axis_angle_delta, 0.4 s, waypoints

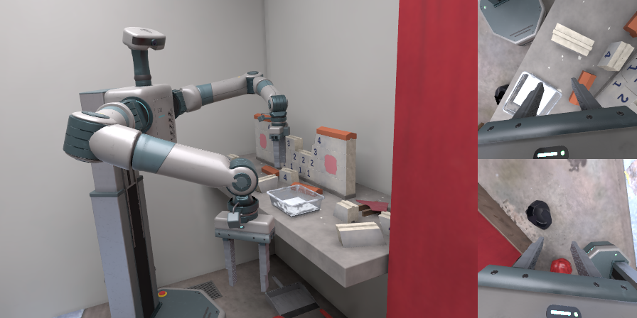R 538 -614 97, 0 0 -100, -98 20 0, 67. L 553 207 162, 0 1 -100, 23 97 1, 68. Base. Camera 687 -1363 592, -19 95 -25, 98 18 -6

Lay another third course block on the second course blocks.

right position: 0.0 0.0 0.0
left position: -0.5 -3.8 -6.3; rotation: -0.15 0.01 0.99 4.3
base: 0.0 0.0 0.0
